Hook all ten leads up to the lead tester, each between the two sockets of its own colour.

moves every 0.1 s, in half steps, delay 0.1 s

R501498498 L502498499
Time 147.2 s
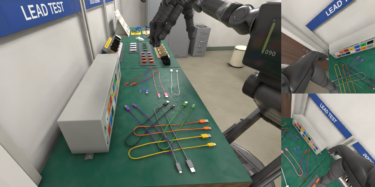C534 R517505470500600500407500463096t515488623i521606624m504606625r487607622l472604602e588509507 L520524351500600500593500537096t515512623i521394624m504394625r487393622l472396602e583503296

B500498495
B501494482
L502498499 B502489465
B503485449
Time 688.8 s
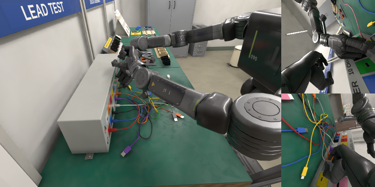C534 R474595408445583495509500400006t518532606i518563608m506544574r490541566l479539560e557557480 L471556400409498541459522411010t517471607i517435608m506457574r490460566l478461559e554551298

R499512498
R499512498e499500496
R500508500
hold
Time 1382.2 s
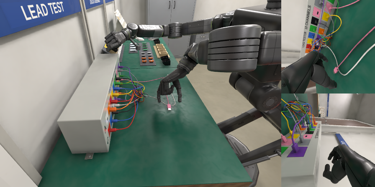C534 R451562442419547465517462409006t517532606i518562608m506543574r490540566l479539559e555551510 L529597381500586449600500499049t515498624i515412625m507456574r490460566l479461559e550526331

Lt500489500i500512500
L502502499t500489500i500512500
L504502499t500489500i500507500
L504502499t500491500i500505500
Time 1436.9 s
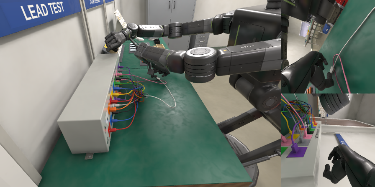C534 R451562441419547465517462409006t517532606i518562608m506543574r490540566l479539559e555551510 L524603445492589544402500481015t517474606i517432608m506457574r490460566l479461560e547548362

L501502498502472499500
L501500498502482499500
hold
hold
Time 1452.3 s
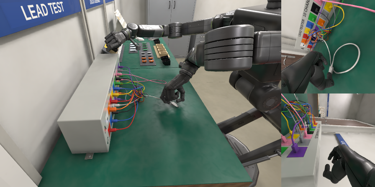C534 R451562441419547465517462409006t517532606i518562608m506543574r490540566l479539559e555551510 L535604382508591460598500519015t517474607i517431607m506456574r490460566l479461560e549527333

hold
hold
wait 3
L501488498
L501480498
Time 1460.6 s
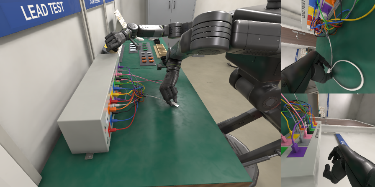C534 R451562442419547465517462409006t517532606i518562608m506543574r490540566l479539559e555551510 L534604385535585460572503569006t514469625i516441626m506456574r490460566l478461559e546523354

Lt503475491i504524490m500500497r500500497l501500497
Lt504467487i506530486
Lm500500497r500500497
Lm500500497r500500497l501500498
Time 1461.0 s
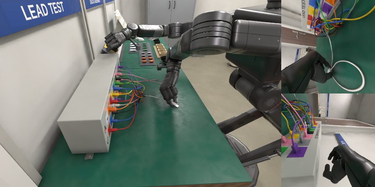C534 R452561441419547465517462409006t517532606i518562608m506543574r490540566l479539559e555551510 L534604384535585460572503569003t513467625i517443626m506456572r490460564l479461557e546523354

Lm500500497l501500498
Lm500500497r500500497l500500498
Lm500500497l500500498
Lm500500497r500499497l500500498
hold
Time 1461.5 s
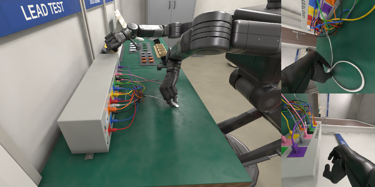C534 R451562441419547465517462409006t517532606i518562608m506543574r490540566l479539559e555551510 L534604385535585460572503569003t512467625i516443626m506456567r490460560l479461554e546523354

L504496499m500500497r500499498l500499498
L504492499
L501486498t505472489i505527488m500499498r499499498l500499499
L501482498t504480494i503519493m500499498l500499499
L501476498t504484495i503515494r500499499
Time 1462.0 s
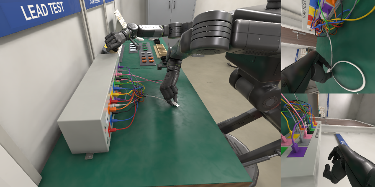C534 R451562442419547465517462409006t517532606i518562608m506543574r490540566l479539559e555551510 L534603385535585460572503569003t512467625i516443626m507456564r490459557l479460551e546523354

L501472498i503516494r500498499l500499500
L501476498
hold
hold
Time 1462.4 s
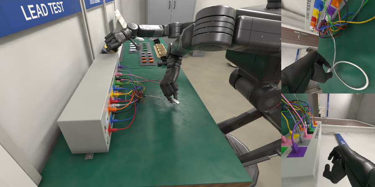C534 R451561442419547465517462409006t517532606i518562608m506543574r490540566l479539559e555551510 L534598384535585460572503569004t513467625i517442626m507455562r490457556l478458551e547520352

L502498499
hold
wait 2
R505496474 L503494489499508498500
R507494448498498499500 L504488480499518496500
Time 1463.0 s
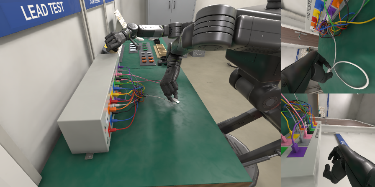C534 R451562442419547465517462409006t517532606i518562608m506543574r490540566l479539559e555551510 L534598385535585460572503569004t513467625i516442626m507455562r490457556l478458551e547520353

R509492418496498499500 L505480469499528496500
R508492403494498500500 L508478464499532496500
R510492395494496502500e475500451 L507478462497536497500e512464465
R511492392494496502500 L507478462496536495500e514464462
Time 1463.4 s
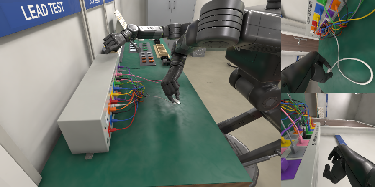C534 R452561428419546463518460410006t517532606i518562608m506543574r490540566l479539559e552552505 L535595379530584454583501556004t513467625i516442626m507455562r490457556l478458551e548516347

R509490393494496502500 L504478463497538497500e516468462
R511492390494496500500 L501480462497536497500e516472456
R511490390494496500500 L497482461499538498500e521472452
R511492392494496500500 L493484462500536500500
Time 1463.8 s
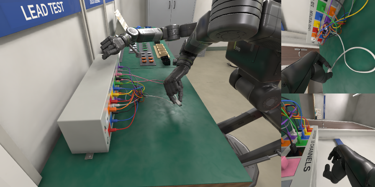C534 R454559406420544459521456413006t517532606i518562608m506543574r490540566l479539559e547552494 L535591372519582446594500533004t513467625i516442626m507455562r490457556l478458551e551509339

R509492393 L493486464500536500500
R509490391494498500500 L491486465498538501500
R509490391494496502500 L491486465498538501500
R510492395494496500500e495504407 L491484465500538500500
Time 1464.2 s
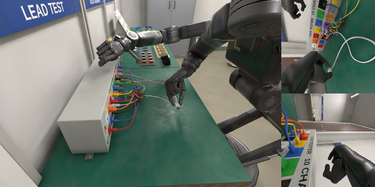C534 R455558384421543456522453415006t517532606i518562608m506543574r490540566l479539559e544552478 L532589364505581442600500508004t513467625i516442626m507455562r490457556l478458551e556504328

R511492405494498502500e499500413 L494484466500536500500e540494425
R510492415494498502500e502498418 L492484467500538500500e545510415
R507494435496498501500e504496432 L491486469500538500500e550524410
R506496456e504494451 L487488471500538500500e556532410
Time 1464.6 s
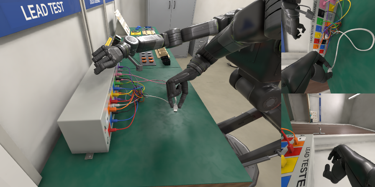C534 R457557364422541452525450417006t517532606i518562608m506543574r490540566l479539559e543552461 L530586357490581443598500482004t513467625i516442626m507455562r490457556l478458551e564503314

R504494480498500501500e503494474 L483486472501538502500t502483495i502517494e562536414
Re501498489 L480486475501538502500t503481494i503519493e565538420
L476488476500536500500t503478493i503522491e567542425
L474490477500536500500t504476491i504524489m500500501e566544436
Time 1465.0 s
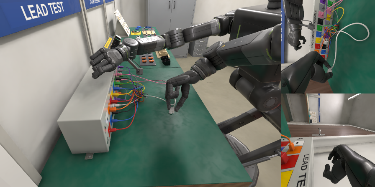C534 R457557358423540451525449418006t517532606i518562608m506543574r490540566l479539559e544551455 L526584351475581447590500457004t513467625i516442626m507455562r490457556l478458551e576509297

L474490477500538500500t506474490i499526487e568542442
L476488476500538500500t511473489i496527486e567536451
L475488474500538500500t514470487i503531484e563524460
L476488476500538500500e555522469
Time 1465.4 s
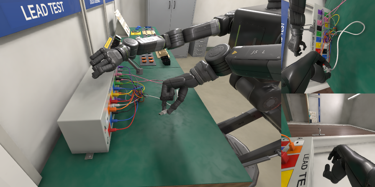C534 R457557358423540451525449418006t517532606i518562608m506543574r490540566l479539559e544551455 L520582347463581455577500436002t507466624i517443626m507455563r490457556l478458551e589517285

L474488477501538502500t513468486e546522478
L472488477501538502500e538518482
L469490480500538500500e526510488
L465490481500538500500e510504497
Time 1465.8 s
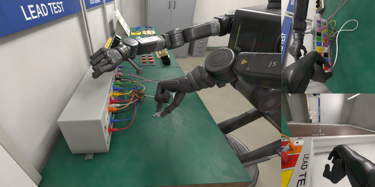C534 R457557358423540451525449418006t517532606i518562608m506543574r490540566l479539559e544551455 L514580342452581466558500418003t513467625i517443626m507455563r490457556l478458551e599521280

L457492488498538501500e492502502
L449494490499538502500t504468486e480504508
L448498493500538500500t502471488i505528487
L443496492501538502500t502469487i506530485
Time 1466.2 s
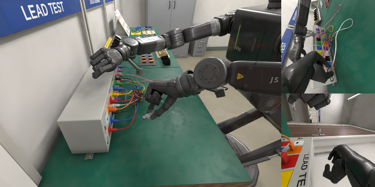C534 R457557358423540451525449418006t517532606i518562608m506543574r490540566l479539559e544551455 L505579339446581479535500406003t518467625i516443626m507455563r490457556l478458551e598522280

R502496501 L434500495501536502500t502468486i506532484
L422508497501532502500t502471488i506529486m500500499
L423514500506520500500t502469487i506530485
L432514502513504500500t502471488i506529486
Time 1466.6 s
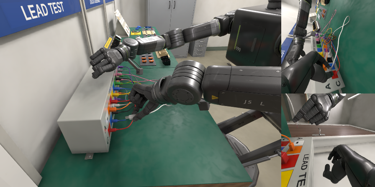C534 R457557358423540451525449418006t517532606i518562608m506543574r490540566l479539559e544551455 L491580338442581493512500401003t516467625i516442626m507455563r490457556l478458551e588525284

L452510502515494500500t501474490i505526488e467522521
L475504501511492501500t500478492i504523491e481510512
L492500500t499483495i503517494
hold
